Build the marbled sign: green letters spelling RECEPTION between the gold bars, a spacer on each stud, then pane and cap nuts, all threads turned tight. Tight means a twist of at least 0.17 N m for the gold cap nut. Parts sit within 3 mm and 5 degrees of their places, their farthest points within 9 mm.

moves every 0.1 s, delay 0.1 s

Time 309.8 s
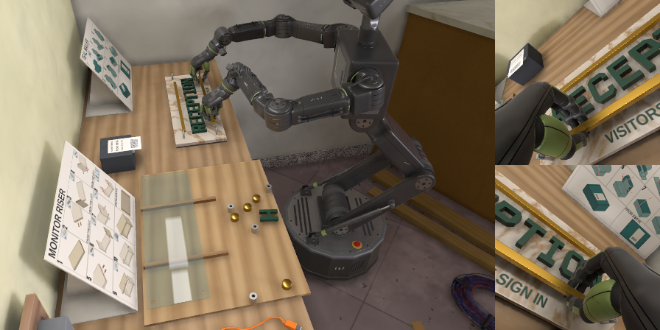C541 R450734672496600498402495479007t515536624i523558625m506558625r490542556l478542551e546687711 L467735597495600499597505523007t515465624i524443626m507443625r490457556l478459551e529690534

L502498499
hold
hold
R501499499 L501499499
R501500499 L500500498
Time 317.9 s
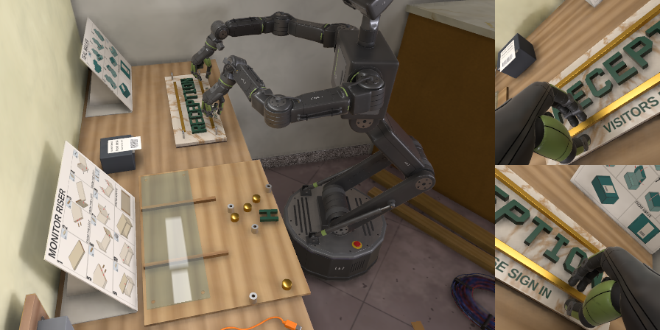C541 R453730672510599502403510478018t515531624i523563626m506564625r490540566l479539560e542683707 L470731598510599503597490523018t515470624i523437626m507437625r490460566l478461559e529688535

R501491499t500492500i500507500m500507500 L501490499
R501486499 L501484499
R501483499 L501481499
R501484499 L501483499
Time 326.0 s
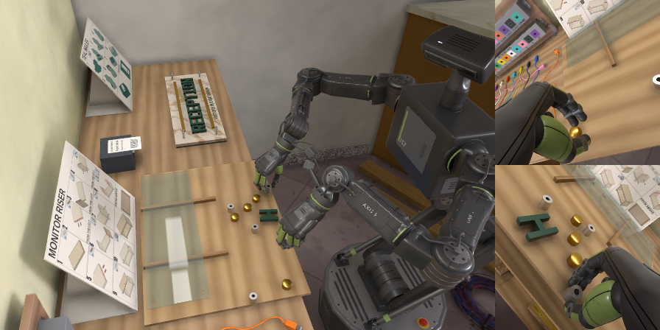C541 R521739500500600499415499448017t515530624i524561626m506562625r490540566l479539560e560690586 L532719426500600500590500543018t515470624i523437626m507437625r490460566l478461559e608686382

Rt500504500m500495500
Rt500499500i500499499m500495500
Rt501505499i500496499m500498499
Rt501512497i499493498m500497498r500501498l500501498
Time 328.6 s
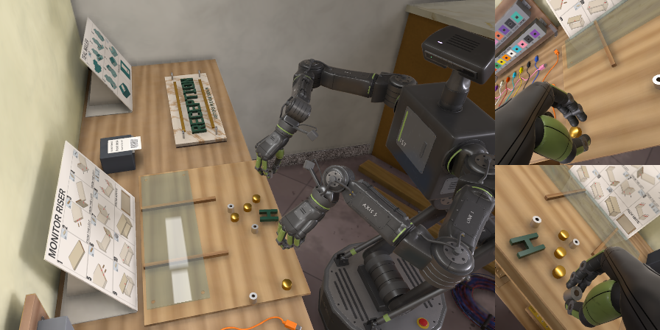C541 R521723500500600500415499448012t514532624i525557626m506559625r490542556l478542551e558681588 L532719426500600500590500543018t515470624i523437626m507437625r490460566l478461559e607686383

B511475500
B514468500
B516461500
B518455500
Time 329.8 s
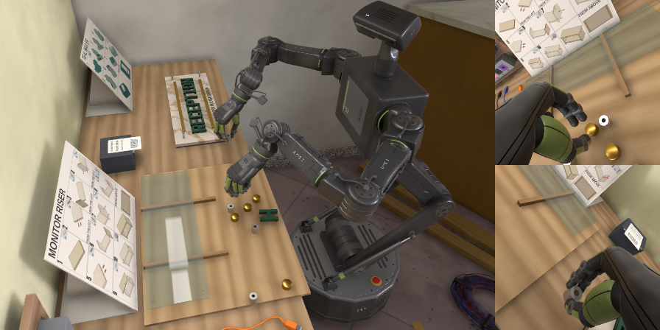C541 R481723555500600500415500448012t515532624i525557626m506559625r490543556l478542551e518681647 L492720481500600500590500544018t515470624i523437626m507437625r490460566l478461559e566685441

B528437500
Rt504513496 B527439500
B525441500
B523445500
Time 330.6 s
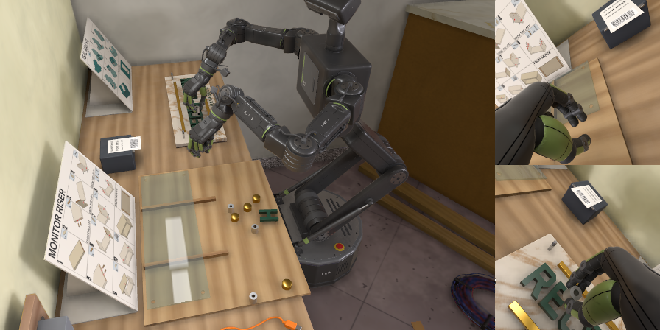C541 R450723600500600499415500448012t516532624i525558626m506559625r490543556l478542551e489681689 L461720526500600500590500544018t515470624i523437626m507437625r490460566l478461559e536685484

Rt502515496 B512473500
B509479500
Ri497491497 B506487500
B503494500
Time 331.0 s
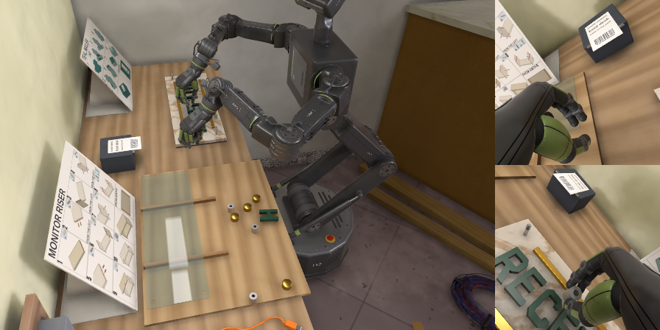C541 R443723609500600499415500448012t516531624i525558626m507559625r490543556l478542551e482681698 L454720535500600500590500544018t515470624i523437626m507437625r490460566l478461559e530685492

hold
hold
hold
hold
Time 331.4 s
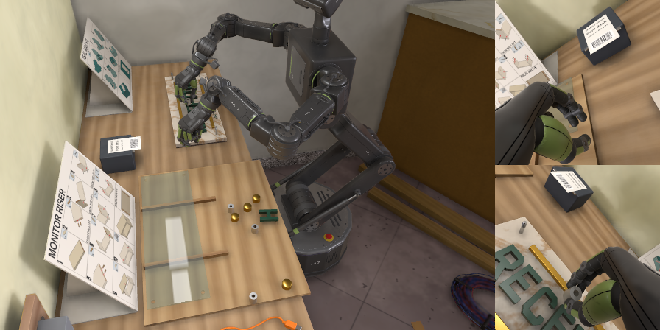C541 R443723609500600500415500448012t516531625i524558626m507559625r490543556l478542551e482681698 L454720535500600500590500544018t515470624i523437626m507437625r490460566l478461559e530685492

hold
hold
hold
hold
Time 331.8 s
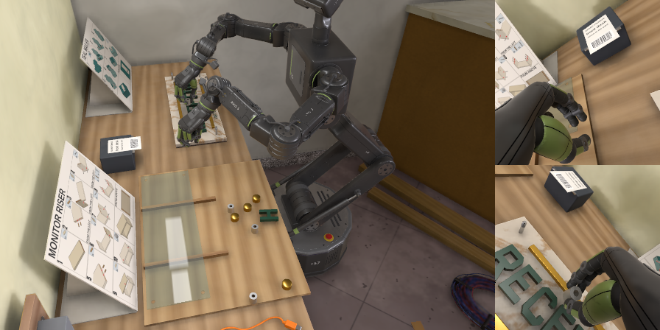C541 R443723610500600499415500448012t516531625i524558626m507559625r490543556l478542551e482681698 L454720536500600500590500544018t515470624i523437626m507437625r490460566l478461559e530685492

R499499506 L505499495t500507501i500493500m500493501
R496499514500499500500 L510500487500501500500m500493501
R492499527500498500500t501516495 L518500476500502500500t500506500i500494500m500494500
R488499538500498500500 L525501466500503500500
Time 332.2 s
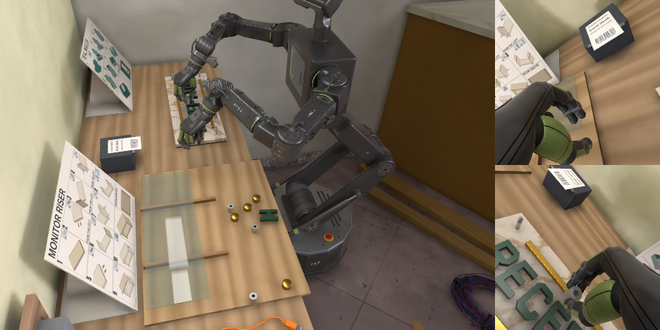C541 R441723616500600500415500447012t516531624i524558626m507559625r490543556l478542551e485682703 L458720530500600500591500542031t515476625i524430626m507430626r490460566l478461559e536686488

R485499545500497500500 L530501460500504500500
R484500548500497500500 L531501458501504500500
R483500549500497500500 L531502458501504500500
R483500548500497500500m499493497e520497524 L530502458500504500500
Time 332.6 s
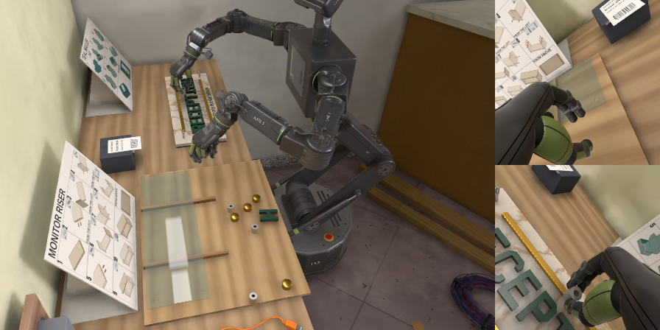C541 R434724636500600499418500443012t515531624i524558626m507559625r490543556l478542551e494683716 L471721511500600501593500537033t515477624i524429626m507429625r490460566l478461559e558685479

R483499548500497501500 L530502457500504500500
R484499548501497501500t502518494i498490496m499492496 L531501457500503500500
R484500549501497500500 L531501457500503500500
R483500548500497500500 L530502458501504500500
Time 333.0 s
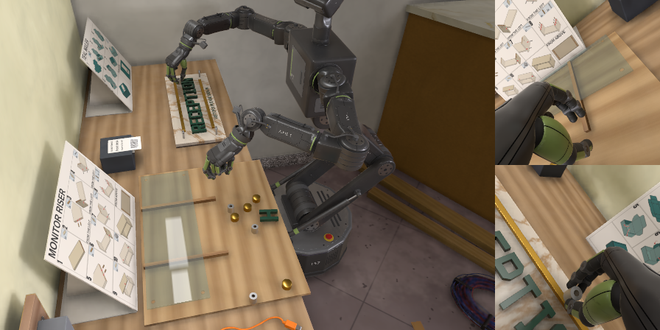C541 R426724657500600500421500439011t515532624i524557626m506559625r490543556l478542551e501682723 L484722492500600500595500532033t515477624i524429626m507429625r490460566l478461559e580682477

R483500548500497500500 L530501457501504500500
R484501548501497500500 L531501457500504500500
R486500544501497501500 L530501458500504500500
R488501537 L530502458500503500500e526496506
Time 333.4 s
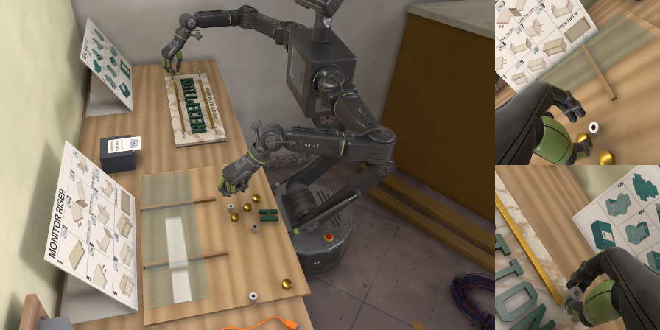C541 R419724678500600500424500435011t515532624i524557626m506559625r490543556l478542551e505683726 L497723473500600501597500526033t515477624i524429626m507429625r490460566l478461559e597677480

R491502525500499500500 L529502459500503500500e521497507
R495503513500499500500t502516495i499492497m500494497 L526501462500504500500
R499502505t502513496i499493498m500495498 L520501472500503500500
L512500483
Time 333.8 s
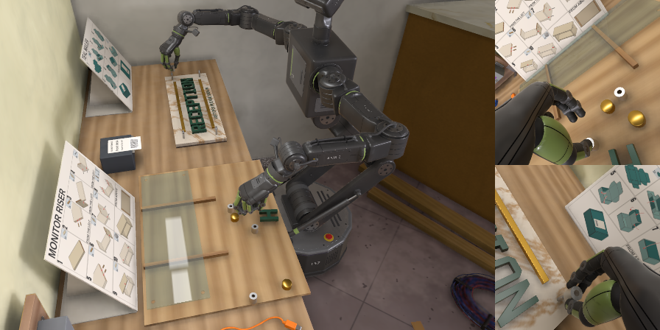C541 R417725685500600500425500434011t515532624i524558626m506559625r490543556l478542551e505684726 L508724456500600501598500522033t515477624i524429626m507429625r490460566l478461559e604676482

L506499493
R500499501
hold
L500499501
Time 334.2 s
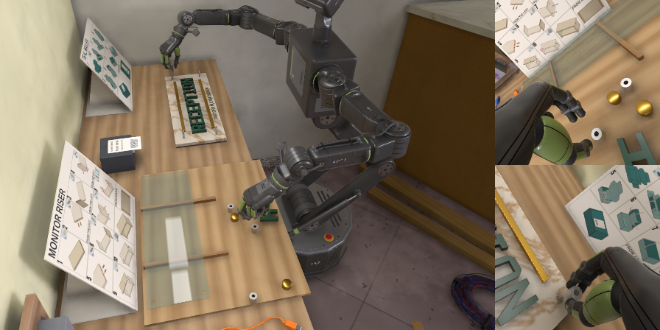C541 R417725685500600500424500434012t515532624i525558626m506559625r490543556l478542551e505684726 L509724454500600501598500522033t515477624i524429626m507429625r490460566l478461559e604676482

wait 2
R501499500 L501499501
R502498501 L501498502
R502498502 L502497502
hold
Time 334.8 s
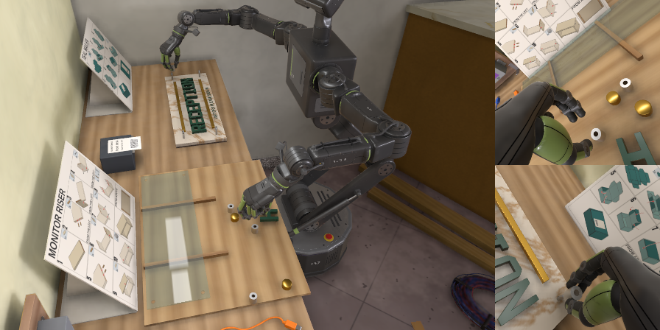C541 R417725685500600500424500434012t515532624i525558626m506559625r490543556l478542551e505684726 L509724455500600501598500521033t515477624i524429626m507429625r490460566l478461559e605675482

hold
L500499501
hold
R500500500
R499501500500500499500
R498502500t503513496i498492497
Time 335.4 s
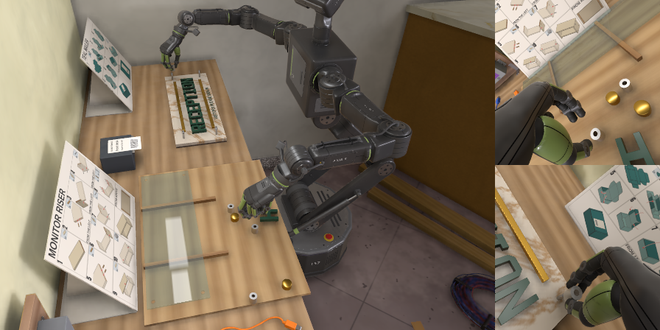C541 R417725685500600500424500435012t515532624i525558626m506559625r490543556l478542551e505684726 L509724455500600501598500521033t515477624i524429626m507429625r490460566l478461559e605675482

R497502499499500499500
R497502499499500499500
R498501500
hold
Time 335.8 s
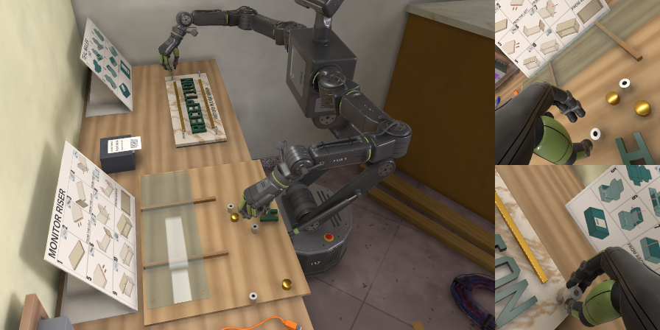C541 R416726685502600499424501434012t515532624i524558626m506559625r490543556l478542551e503684725 L509724455500600501598500521033t515477624i524429626m507429625r490460566l478461559e605675482

hold
R500500500
R500501500
R500502500499500499500
R501503501
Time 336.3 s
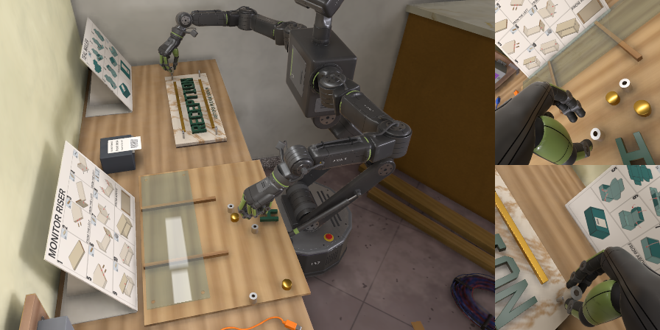C541 R415727684502600499424501434012t515532624i524558626m506559625r490543556l478542551e503685724 L509724455500600501598500521033t515477624i524429626m507429625r490460566l478461559e605675482

R501503500
R500503500
R500502500
R501501501
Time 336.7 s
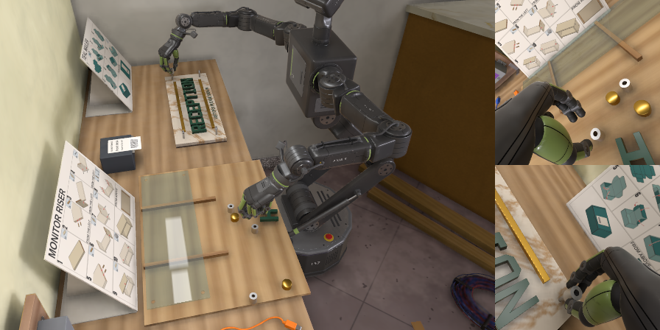C541 R415729684503600498424501434012t515532624i524558626m506559625r490543556l478542551e503685724 L509724455500600501598500521033t515477624i524429626m507429625r490460566l478461559e605675482

hold
hold
hold
R500501500
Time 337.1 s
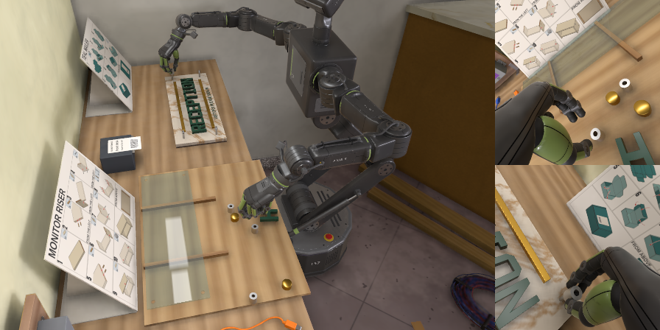C541 R416729685502600498425501434012t515532624i524558626m506559625r490543556l478542551e503685724 L509724455500600501598500521033t515477624i524429626m507429625r490460566l478461559e605675482

R500502500
R501505500
R501507501
R501509501
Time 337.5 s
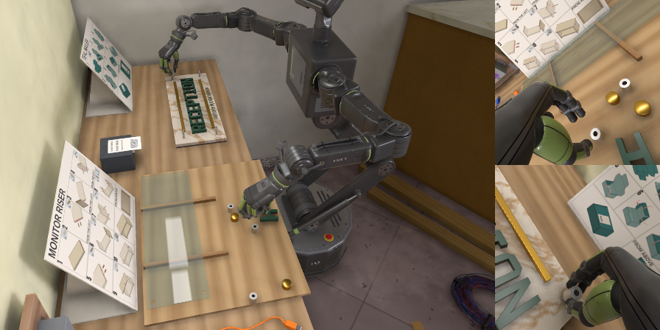C541 R416731684503600498425501434012t515532624i524558626m506559625r490543556l478542551e503686724 L509724455500600501598500521033t515477624i524429626m507429625r490460566l478461559e605675482

R500510501e500500500
R500509500
R501507500
R501506500
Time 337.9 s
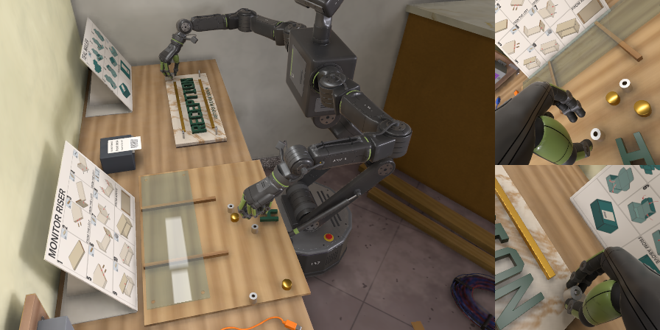C541 R416736684502600498424501434012t515532624i524558626m506559625r490543556l478542551e503687724 L509724455500600501598500521033t515477624i524429626m507429625r490460566l478461559e605675482

R501504501
hold
hold
Rt502510498i498493498m500496499
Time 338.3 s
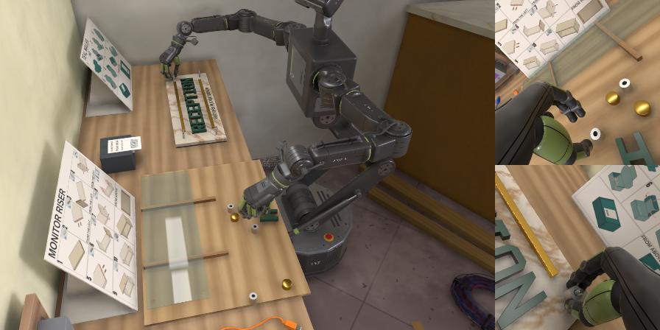C541 R416737684502600498425501434012t515532624i524558626m506559625r490543556l478542551e503687724 L509724455500600501598500521033t515477624i524429626m507429625r490460566l478461559e605675482

Rt501503499i499498499m500499499
Rt500499500i500501500m500501500
Rt500497500i500503500m500503500
Rt500496500i500505500m500505500
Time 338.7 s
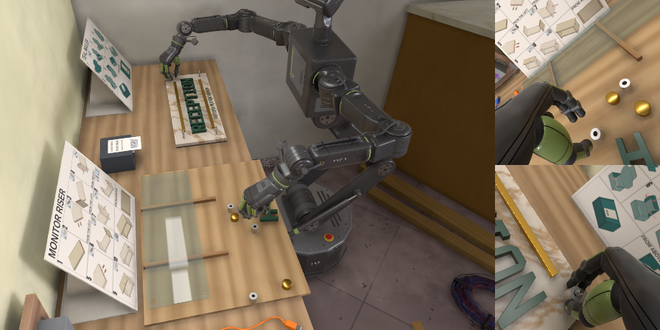C541 R416737684502600498424501434016t515530625i524560626m506561625r490543556l478542551e503687724 L509724455500600501598500521033t515477624i524429626m507429625r490460566l478461559e605675482

Rt500492500i500512499m500509500r500498503l500498504
Rt500496500i500509500m500506500r500497504l500499503
Ri500505500r500498506l501498505
Rl501500503
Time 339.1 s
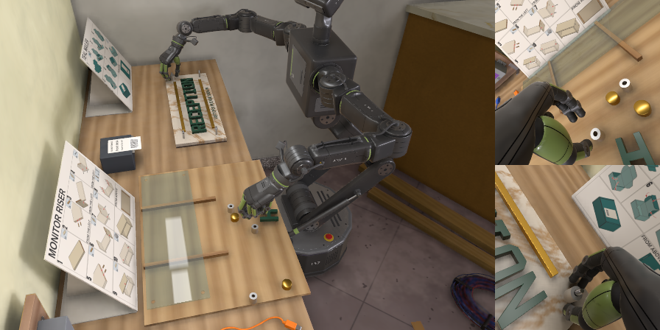C541 R416737684503600498424501434030t515524625i524570626m506569625r490540561l478540555e503687724 L509724455500600501598500521033t515477624i524429626m507429625r490460566l478461559e605675482

Ri499499500l500500503
Rt500501500r500500502l500500502
Rr500500502
Rr500500502l500500501
R500497500r500500502l500500501
R500494500
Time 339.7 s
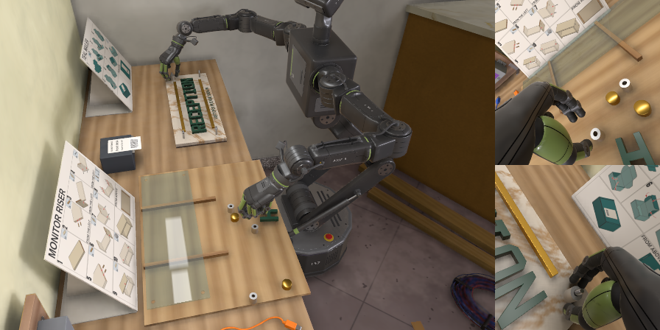C541 R416737684503600498424501434029t515525625i523569626m506569625r490540565l478540558e503687724 L509724455500600501598500521033t515477624i524429626m507429625r490460566l478461559e605675482

R500489500
R501484501l501499501
R501484501
R500487501
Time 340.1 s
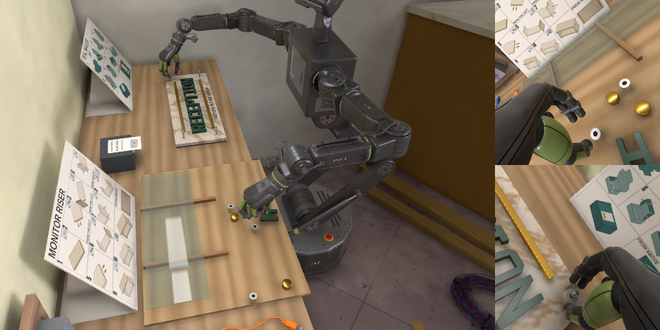C541 R416732684502600498424501434029t515525625i523569626m506569625r490540566l479539559e503685725 L509724455500600501598500521033t515477624i524429626m507429625r490460566l478461559e605675482

R500493500
R500497500
hold
hold
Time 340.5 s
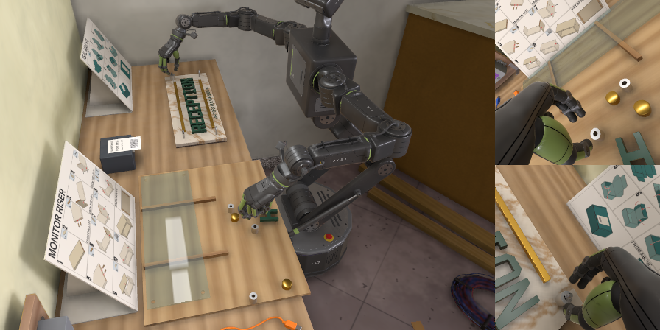C541 R415729684502600498424501434029t515525625i523569626m506569625r490540566l479539560e503685724 L509724455500600501598500521033t515477624i524429626m507429625r490460566l478461559e605675482

L501503500
L501507499
L501513498499500500500
L501517498
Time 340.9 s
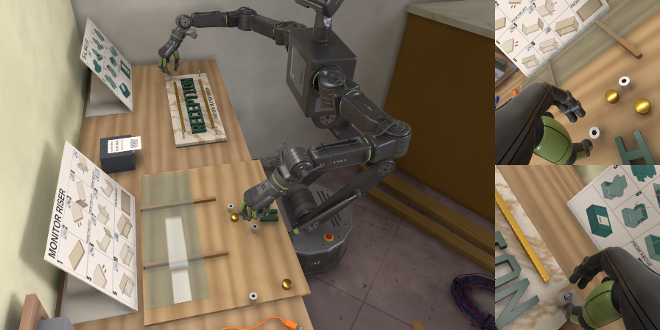C541 R416729684502600498424501434029t515525625i523569626m506569625r490540566l479539560e503685724 L510727454500600500598500521033t515477624i524429626m507429625r490460566l478461559e605675482

L501514499
L501509499
L500504500
hold
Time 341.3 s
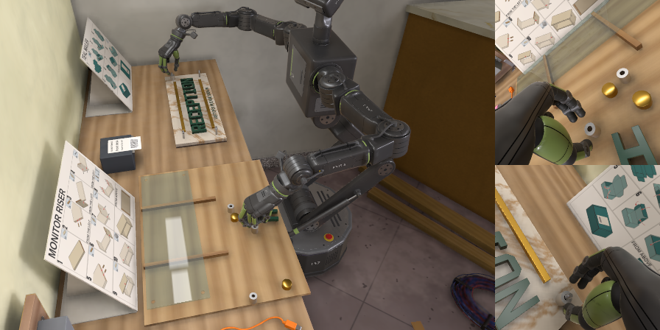C541 R416729684502600498424501434029t515525625i523569626m506569625r490540566l479539560e503685724 L510732454500600500598500521033t515477624i524429626m507429625r490460566l478461559e604675482

hold
hold
L500501501
L500505501499500500500
L499509502
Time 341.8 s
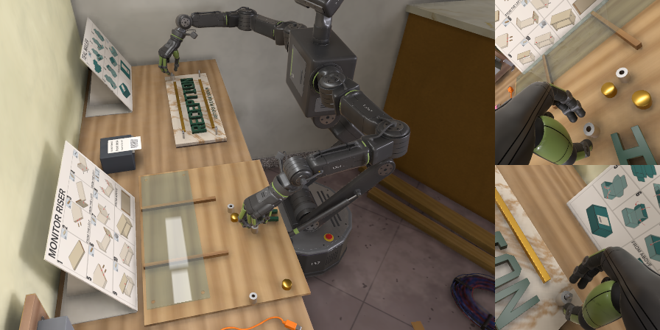C541 R416729684502600498424501434029t515525625i523569626m506569625r490540566l479539560e503685724 L509733454500600499598500521033t515477624i524429626m507429625r490460566l478461559e604675482

L499511502
L499511501
L500509500
L501506500
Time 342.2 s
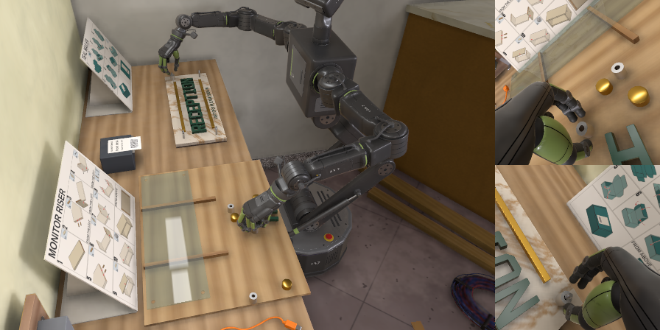C541 R415729684502600498424501434029t515525625i523569626m506569625r490540566l479539560e503685724 L509738454500600499598500521033t515477624i524429626m507429625r490460566l478461559e603675482

L501503501
L501501501
hold
hold
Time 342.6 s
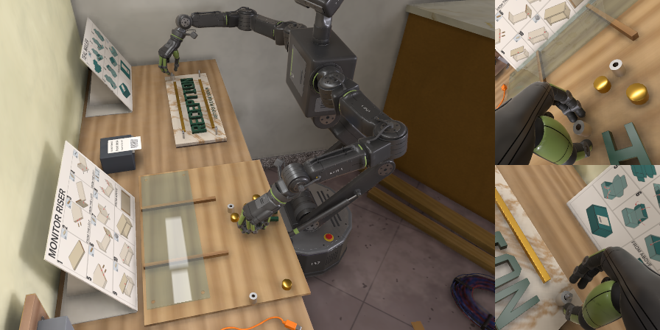C541 R415729684502600498424501434029t515525625i523569626m506569625r490540566l479539560e503685724 L509740454500600499598500521033t515477624i524429626m507429625r490460566l478461559e603675482

hold
Lt500495500i500506500m500505500
hold
Lt500495500i500506500m500505500
Lt500496500i500506500m500505500
Lt500497500i500506500m500505500
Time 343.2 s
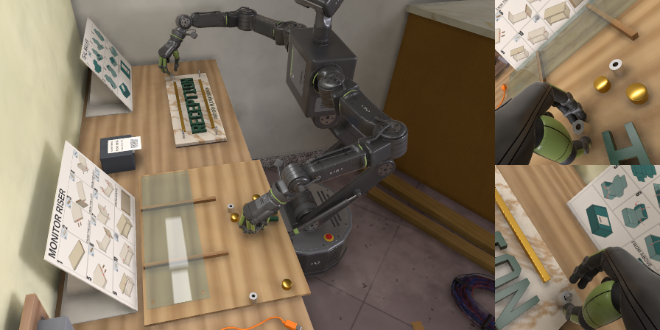C541 R416729684502600498424501434029t515525625i523569626m506569625r490540566l479539560e503685724 L509740454500600499598500521021t515472624i524436626m507435625r490460566l478461559e603675482

Lt500497500i500506500m500505500
Lt500501500i500502500m500506500
Li500501499m500506500
Lm500503500
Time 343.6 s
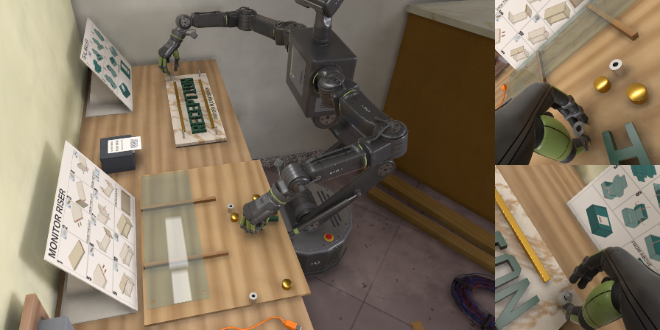C541 R416729684502600498424501434029t515525625i523569626m506569625r490540566l479539560e503685724 L509739454500600499598500521016t515471624i524440626m507441626r490460566l478461559e603675482

Lt501491498i499506498m499502498
Lt501485496i499508498m499503497r500500497l501500497
Lt500490498i499505499m500502499
Lt501490498i499506499m500503499r500500497
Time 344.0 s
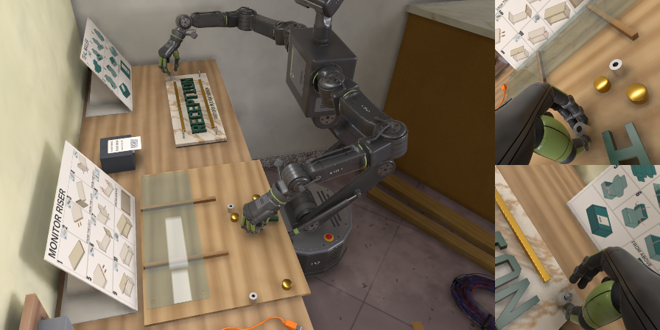C541 R415729684502600498424501434029t515525625i523569626m506569625r490540566l479539560e503685724 L509739454500600499598500521013t515470624i524442625m506442625r490460564l479461558e603675482

Lt501489497i499507498m500504498r500500497l501499498
Lt501488497l501499498
Li498508497r500500497l500500498
Lr500500497l500500498
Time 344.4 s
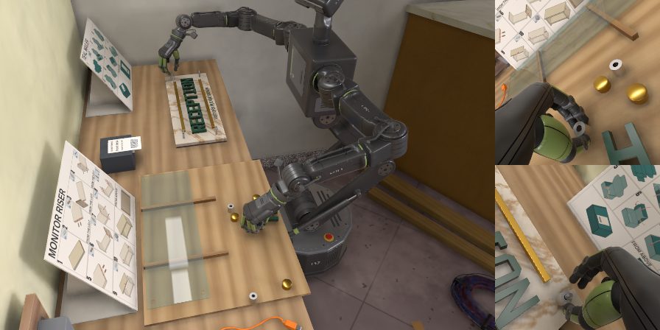C541 R416729684502600498424501434029t515525625i523569626m506569625r490540566l479539560e503685724 L509739454500600499598500521012t515469624i524442626m506442625r490460561l479460555e603675482

L500497500l500500498
L500492500r500499497l500499498
L500483501
L501473501
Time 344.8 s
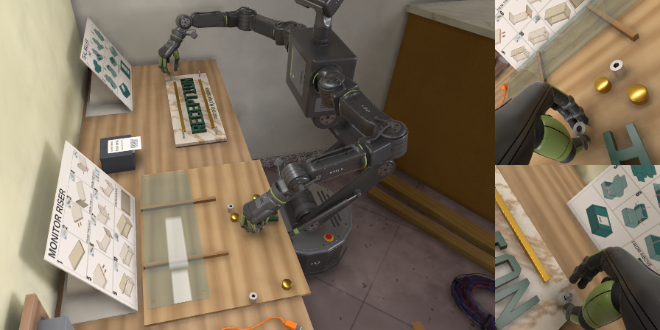C541 R415729684503600498424501434029t515525625i523569626m506569625r490540566l479539560e503685724 L509737454500600499598500521013t514470624i524442626m506442625r490459558l478459552e604675482

L499470505r500499499l500499499e503502501
L494473512e501504500
L487481523
L480490534r499498499
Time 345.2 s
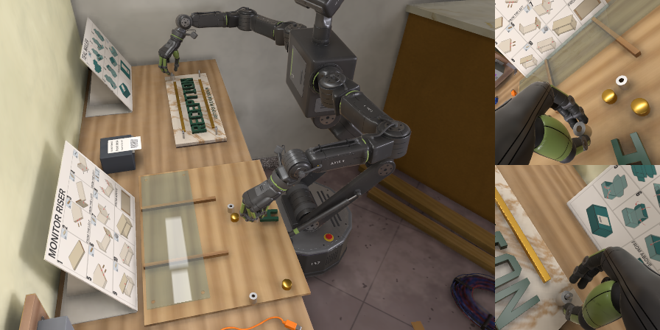C541 R416729684502600498424501434029t515525625i523569626m506569625r490540566l479539560e503685724 L507726458499600499598501522013t514470624i524442626m506442625r490458556l478458551e604676482

L475496542
L473498546
L473498547t502487496
L474499547t502486496i498509497
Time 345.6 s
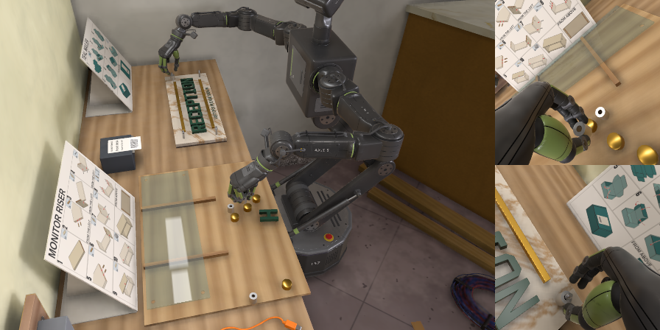C541 R415729684502600498424501434029t515525625i523569626m506569625r490540566l479539560e503685724 L496724477500600499598500521013t514470624i524442626m506442625r490457556l478458551e595678479

L474499546t502484495m500505498
L474499546t502486496m500504499
L474499546499501500500t502488497i499508497m500503499
L473499546i499509497
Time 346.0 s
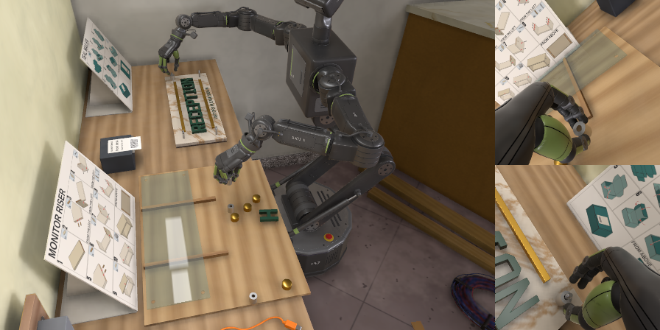C541 R415729684503600498424501434029t515525625i523569626m506569625r490540566l479539560e503685724 L484724497500600500598500521012t514469624i524442626m507442625r489457556l478458551e578682477

L473498546500500501500e453509502
L474499546e451506506
L474498545
L474498546
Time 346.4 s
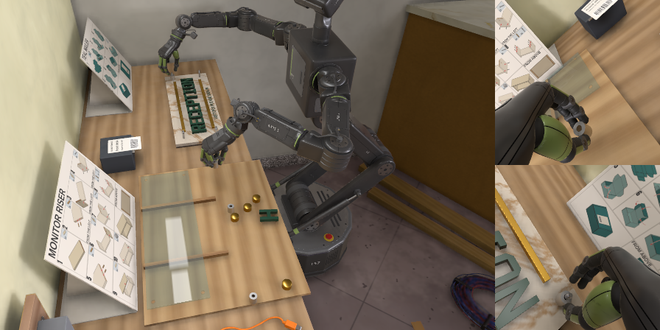C541 R415730684503600498425501434029t515525625i523569626m506569625r490540566l479539560e503685724 L472724518499600499598501521012t515469624i524442626m507442625r489457556l478458551e557686480

L474499546
L474499546
L473499545
L474499545e453500530
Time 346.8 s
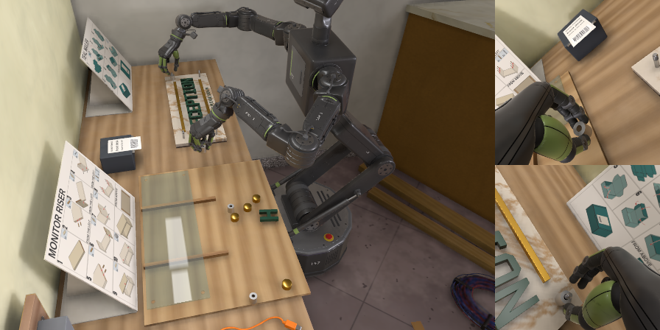C541 R415729685503600498425501434029t515525625i523569626m506569625r490540566l479539560e503685725 L460724539500600500598501521012t515469624i524442626m507442625r489457556l478458551e534689490

L474499545e456499533
L474498545e460499534
L475500544e464499535
L477501539
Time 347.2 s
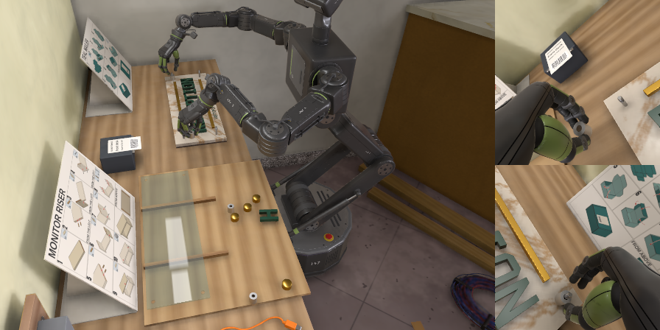C541 R415730685503600498425501434029t515525625i523569626m506569625r490540566l479539560e503685725 L448725559500600500598500521012t515469624i524442626m507442625r489457556l478458551e517688505

L483501529500500501500
L491503517
L497503507
Lt503488497
